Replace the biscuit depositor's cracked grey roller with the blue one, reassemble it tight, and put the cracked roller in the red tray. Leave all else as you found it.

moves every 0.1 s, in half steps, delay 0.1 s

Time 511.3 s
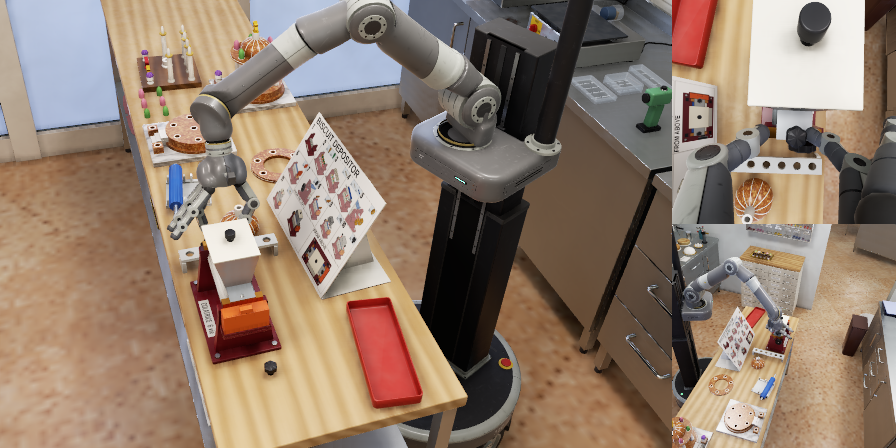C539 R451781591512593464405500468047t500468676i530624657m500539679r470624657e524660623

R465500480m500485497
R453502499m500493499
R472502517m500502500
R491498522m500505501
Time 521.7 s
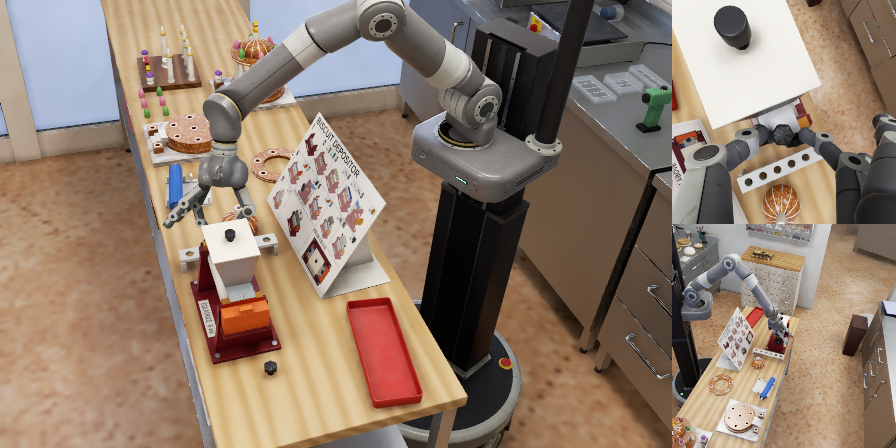C539 R447781590496593463401500511040t500467676i530616664m500530678r470613667e530656619

hold
hold
hold
hold
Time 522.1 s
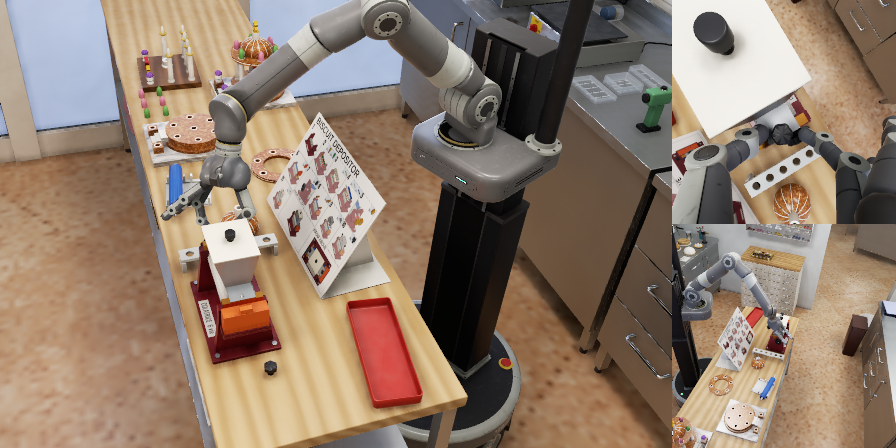C539 R447781590491593464403500524040t500467676i530624657m500530678r470623658e531655618

R501500498
hold
R503500499
hold
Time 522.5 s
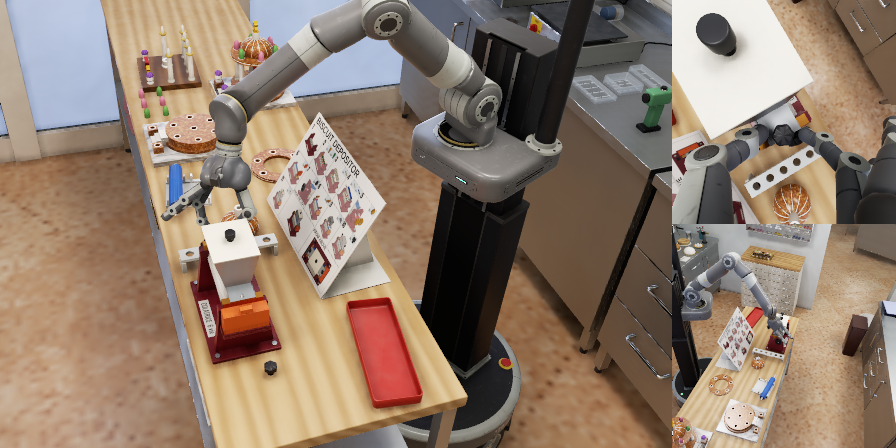C539 R447781590491593464403500524040t500467676i530624657m500530678r470624657e531655618

hold
hold
R499498502t500504500m500495500
hold
Rt500504500m500495500
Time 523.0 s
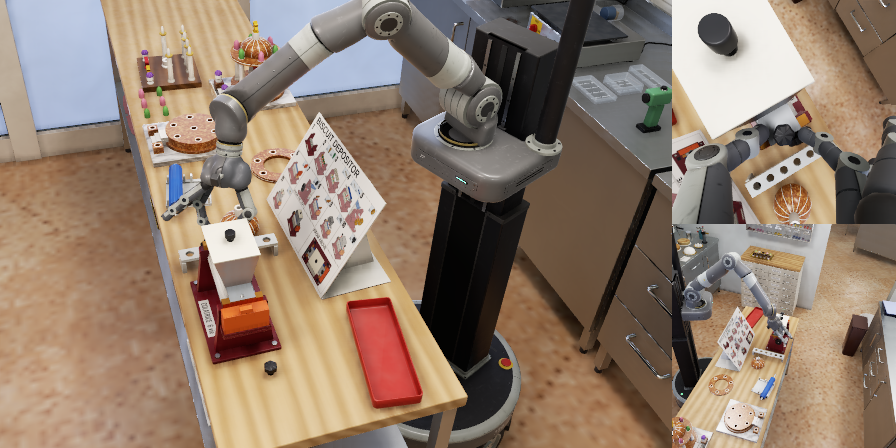C539 R447781590491593464403500524036t500469675i530624657m500528678r470624657e531655618

R499500502500496500500t500504500m500495500
R497500501500474500500t500504500m500495500
R496500499500448500500t500504500m500495500
R494500500500438500500t500504501m500500499
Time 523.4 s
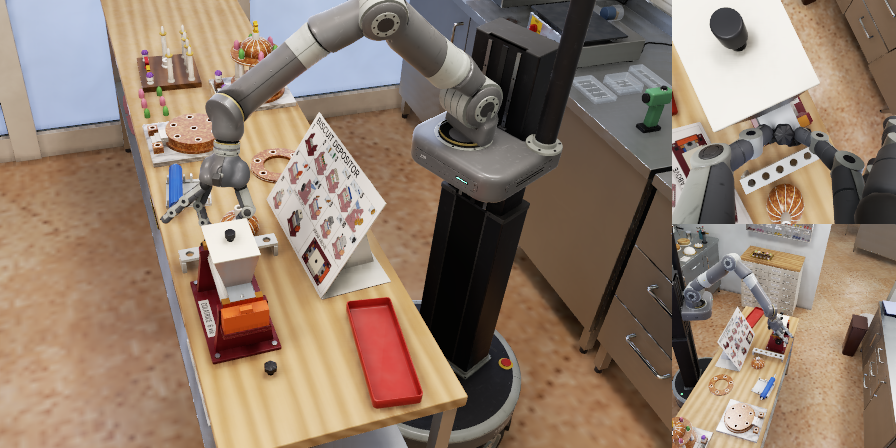C539 R447781590496593463400500510027t500473676i530624657m500523678r470624657e529656619

R496500500500436500500t500503499i500499501m500493497r500499501
R496500499500436500500t500509497i500493506m500486495r500496504
R494500498500436500500t500513495m500479493r500491507e464540503
R496500499501438498500i500492506m500481493r500491507
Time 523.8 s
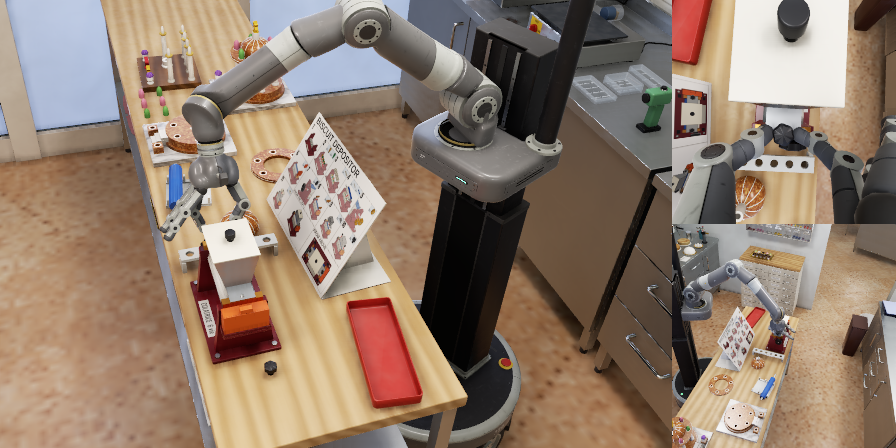C539 R447781590512593465406499466024t500474676i530623659m500522677r470623658e521663623

R497500497501442498500t500513495i500492506m500480493r500492506
R499500497500464500500i500492506r500492506
Ri500492505r500492505
R500496500i500492505r500492505
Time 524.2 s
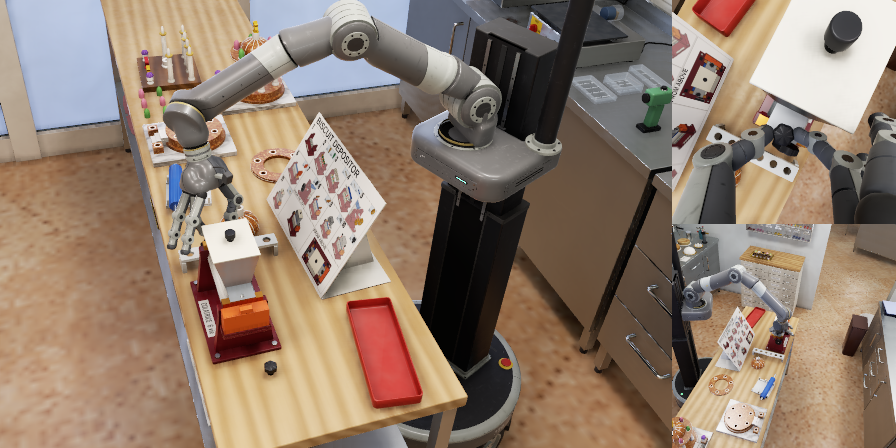C539 R446781590525593473427500432023t500475675i530613666m500521678r470613667e515670623

R500496500t500512496i500492505r500492505
R499496502i500492505r500492505
R500496500i500492504
R500496500
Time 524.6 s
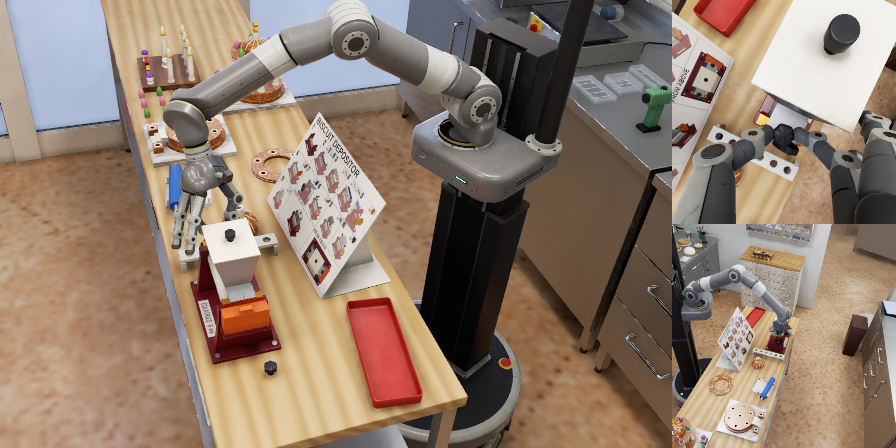C539 R446780590525593473427500432023t500475675i530602673m500521678r470601674e516670623

hold
Ri500496501
hold
R500498500
R500484500
R499470502
